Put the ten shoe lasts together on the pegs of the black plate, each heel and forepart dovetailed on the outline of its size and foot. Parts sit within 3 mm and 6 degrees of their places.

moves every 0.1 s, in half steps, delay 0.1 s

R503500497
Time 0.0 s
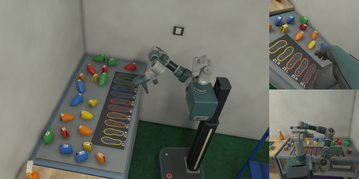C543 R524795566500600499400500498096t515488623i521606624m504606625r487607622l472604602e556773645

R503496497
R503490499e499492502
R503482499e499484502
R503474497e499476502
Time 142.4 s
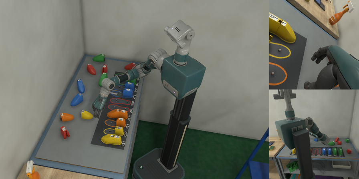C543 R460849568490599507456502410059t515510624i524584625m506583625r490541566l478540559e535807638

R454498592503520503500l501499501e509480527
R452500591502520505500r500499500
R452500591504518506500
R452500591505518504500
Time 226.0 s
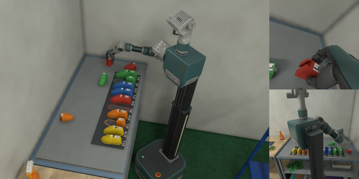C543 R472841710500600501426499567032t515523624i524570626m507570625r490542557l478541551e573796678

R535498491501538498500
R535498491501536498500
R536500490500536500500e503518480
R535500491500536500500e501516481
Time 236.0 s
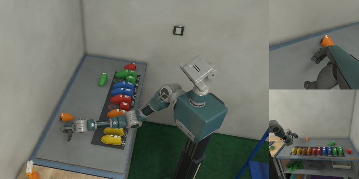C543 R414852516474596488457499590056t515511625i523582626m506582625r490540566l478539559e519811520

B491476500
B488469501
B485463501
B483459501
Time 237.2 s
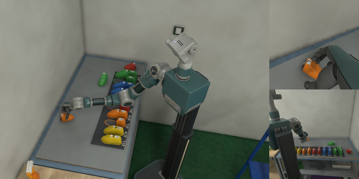C543 R402852564474596488457499590056t515511625i523582626m506582625r490540566l478539559e507811568

B493482500
B496490500
hold
hold
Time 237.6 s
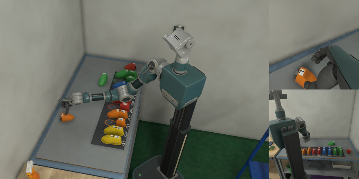C543 R399852573474596488457499590056t515511625i523582626m506582625r490540566l478539559e505811577

hold
hold
hold
hold
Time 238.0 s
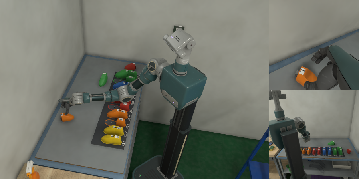C543 R400852572474596488457499590056t515511625i523582626m506582625r490540566l478539559e505811577

hold
hold
R498522495
R491546490
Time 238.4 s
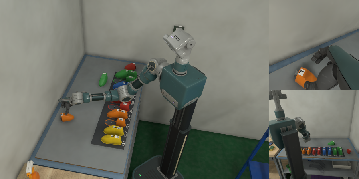C543 R400852572474596488457499590056t515511625i523582626m506582625r490540566l478539559e505811577

R487554489
R488548491t500502500i500498500m500497500
R493536495t500508500i500492500m500492500
R497522497t500512500i500489500m500488500
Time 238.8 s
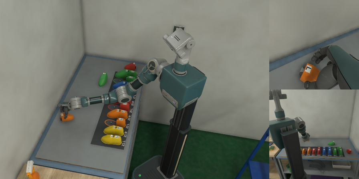C543 R397863571474596488457499590055t515512625i523582626m506582625r490540566l478539559e502809573

R499510497t500511500i500488500m500488500
R503502499t500511500i500488500m500489500
Rt500498500i500493500m500501500
Rt500507498i500496498m500496498
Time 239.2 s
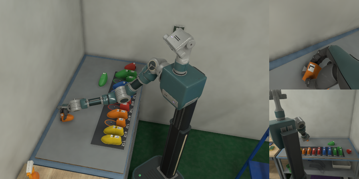C543 R396866570474596488457499590036t515519625i523569626m507572626r490540566l478539559e501808572

R503498499t502522494i499492497m499490496r500500497l501500498
R503482499t503536489i498486495m499484494
R503458499t504538487i498483495m499482494r500500497l501500497
R504424501500498500500m499482493r500500497
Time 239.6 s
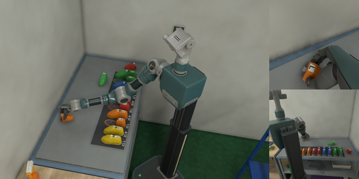C543 R396865570474596488457499590034t515520624i524568625m506571625r490540564l479539558e501809572

R508400501500496500500i498482494r500500497l500500498
R523408500500484500500m499481493r500500497l500500498
R539432497500472500500r500500497l500500498e529512549
R548458498500464500500
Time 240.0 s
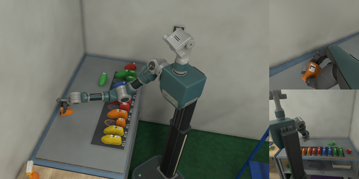C543 R397848570475596487452500588033t515521624i524568625m506571625r490540561l479540555e503810576

R548474498500462500500t503536487r500501497l500501498
R548488496500462500500
R547492494500462500500
R549496494500462500500r499501499l500501498
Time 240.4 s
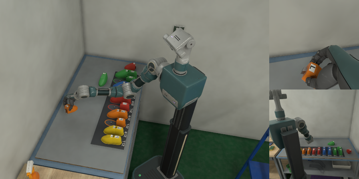C543 R407842569480596480430500571033t515521624i524568625m506571625r490541558l479540553e512813588

R550496497500462500500
R550496497502462501500
R548496496502462501500r500501499
R548498496500462500500
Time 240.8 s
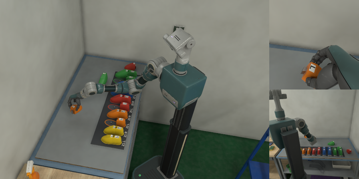C543 R418841568486596476412500548033t515521624i524568625m506571625r490542557l478541551e522813599

R549498494501462498500
R550498497501462498500
R551498495500462500500
R551498495500462500500
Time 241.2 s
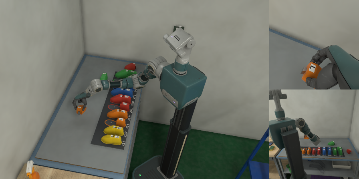C543 R428841567495596473402500521033t515521624i524568625m506571625r490542556l478541551e528810611

R550498497500462500500
R548498496500462500500e515464552
R549498494500462500500
R551498495502462501500
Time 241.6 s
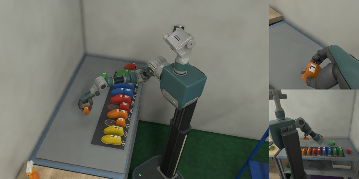C543 R439841566503596473400500492033t515521624i524568625m506571625r490542556l478541551e534804621

R551498495502464501500
R551498495500464500500
R551498495500462500500
R548498496502462501500
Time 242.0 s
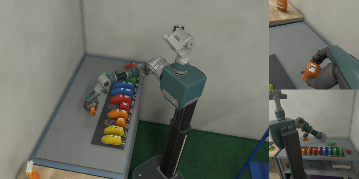C543 R449841565510596475407500464033t515521624i524568625m506571625r490542556l478541551e537796630

R549498494502462501500
R551498495500462500500
R551498495500462500500
R551498495502462501500
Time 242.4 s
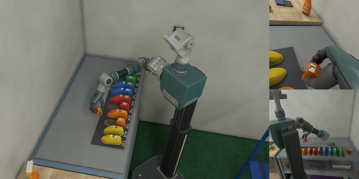C543 R460841564516597480421500439033t515521624i524568625m506571625r490542556l478541551e538789636

R551498495502462501500
R548500496502462501500
R548502496500462500500
R551502495500462500500
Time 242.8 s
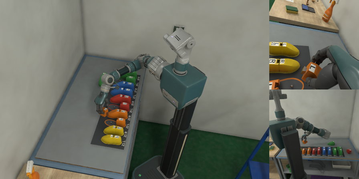C543 R471841564521597486442501419033t515521624i524568625m506571625r490542556l478541551e538785639

R551504495502462501500
R549508494502462501500
R546512496502464501500
R539520497500472500500
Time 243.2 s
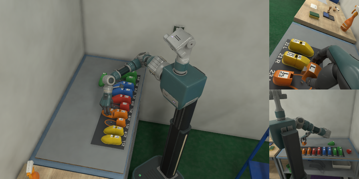C543 R481842563524597493468501405033t515521624i524568625m506571625r490542556l478541551e538783640

R527524497500482500500
R514516497500490500500
R505504498
hold
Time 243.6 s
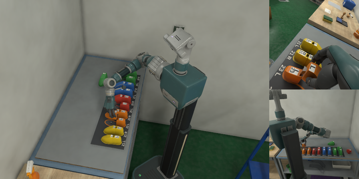C543 R487846563525597497483501401033t515521624i524568625m506571625r490542556l478541551e537783640

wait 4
R501500498
hold
R501498498
hold
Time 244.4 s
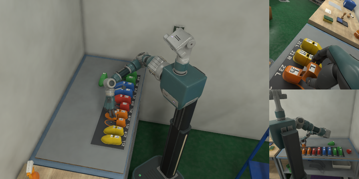C543 R487847563525597497483501401033t515521624i524568625m506571625r490542556l478541551e537783640

R501498498
R501504498502502505500t502536487r500501500
R502508501501502509500
R504512499500502506500
R503514499
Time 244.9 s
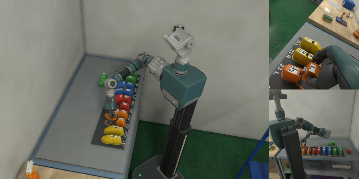C543 R487848563521598497482501402033t514521624i524568625m506571626r490543556l478541551e538783640

R501516498
R501514498
R501508498
hold
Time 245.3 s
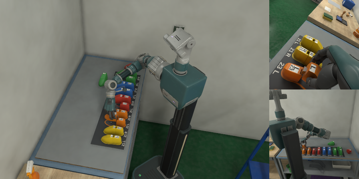C543 R487851563521598497482501402033t514521624i524568625m506571626r490543556l478541551e539785639

hold
R504514499501498503500
R504526499501498504500
R505532498501498504500
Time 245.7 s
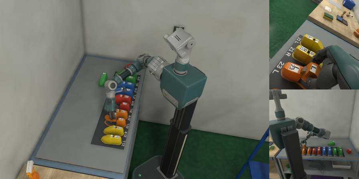C543 R487853563520598497482501402033t514521624i524568625m506571626r490543556l478541551e539785639

R504534499
R503534499
R503532499
R503528499
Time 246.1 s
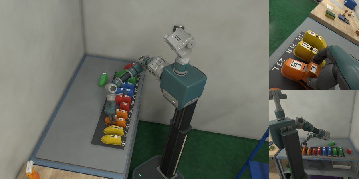C543 R487859563519598497483501401033t514521624i524568625m506571626r490543556l478541551e539788637

R503526499
R503524499
R502524501
R503514499
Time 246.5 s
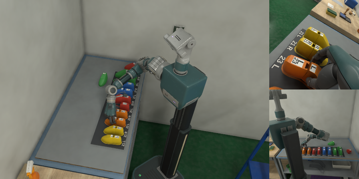C543 R487864563519598497483501401033t515521624i524568625m506571626r490543556l478541551e540790636

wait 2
Rt501519496i498491498m501490497
R503504499t501500500i500499500m500499500
R503502499t500499500i500501500m500501500
R502498501t500499500i500502500m499502500
R502472501t500499500i500502500m500502500
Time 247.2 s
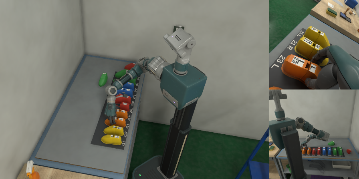C543 R487864563519598497483501401037t515518625i524569625m506572626r490543556l478541551e540791635

R502444505502502501500t500498500i500503500m500502500
R497432526501510503500t500495500i500507500m500506500r500498503l500500502
R491434554502520507500t500499500i500504500m500502500r500497504l500499503
R486454574501530509500t500496500i500508500m500506500r500498507l501498506
